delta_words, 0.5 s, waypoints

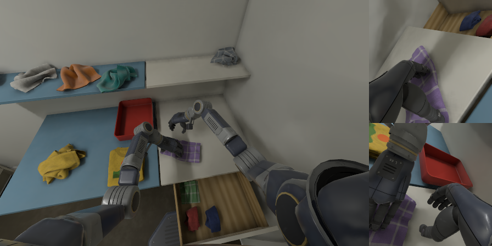R -40 666 463, -5 100 -4, -94 -3 33, 48, tips 15 15 124, 21 78 125, 4 78 125, -13 78 121, -27 81 109. L -79 745 355, 3 99 10, -98 1 21, 96, tips 11 8 124, 21 -106 124, 4 -106 125, -12 -107 122, -28 -104 102. Base. Head -10 52. Camera 1519, 0 79 61, 100 0 0

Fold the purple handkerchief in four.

R left 39 down 29 near 13 ccw 5 tipleft 1 close 1t500500500i500500500m500500500r500500500l500500500 L right 0 tipaway 1 close 1t500500500i500500500m500501500r500500500l500500500 B500500500
